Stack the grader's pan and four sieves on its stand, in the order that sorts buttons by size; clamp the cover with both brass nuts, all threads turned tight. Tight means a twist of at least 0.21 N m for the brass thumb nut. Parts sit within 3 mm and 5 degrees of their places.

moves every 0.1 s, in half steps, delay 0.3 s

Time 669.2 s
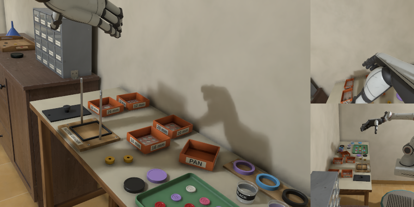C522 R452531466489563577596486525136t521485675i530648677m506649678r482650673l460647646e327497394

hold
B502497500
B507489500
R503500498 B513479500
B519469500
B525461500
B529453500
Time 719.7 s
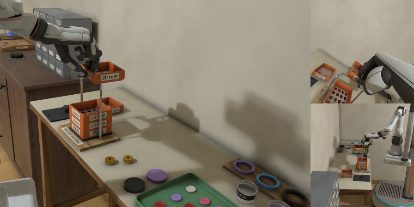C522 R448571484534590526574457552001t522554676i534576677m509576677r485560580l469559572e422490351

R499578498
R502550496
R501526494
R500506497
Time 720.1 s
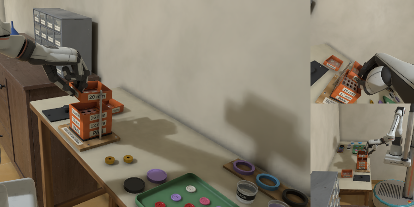C522 R441589482533592522575461553001t522554676i534576677m509576677r485560580l469559572e420490359

hold
hold
R501504502502496496500
R502508503504492495500
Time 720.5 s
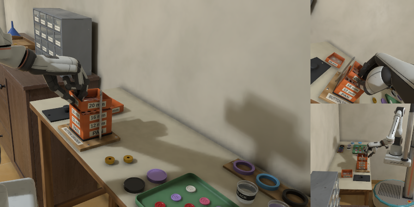C522 R441594482532592522575461553001t522554676i534576677m509576677r485560580l469559572e419490363

R501512502502492496500
R502510499502494496500
R502508499500496497500
R500508500
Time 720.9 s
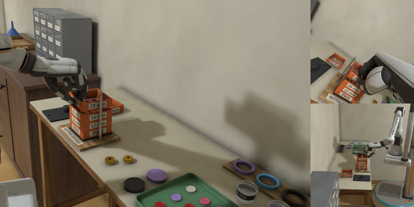C522 R441595483534591524572459555001t522554676i534576677m509576677r485560580l469559572e419490364

R500508497
R500508497502500499500
hold
hold
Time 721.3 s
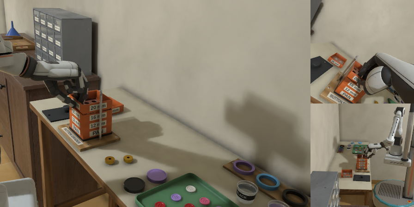C522 R441598483534591525570458557001t522554676i534576677m509576677r485560580l469559572e419490365

hold
Rt500509497i499496499m500495498
Rt500503499i500499499m500498499
Rt500499500i500501500m500501500
R502494499500500500500t500499500i500501500
R502476499t500498500i500502500m500502500
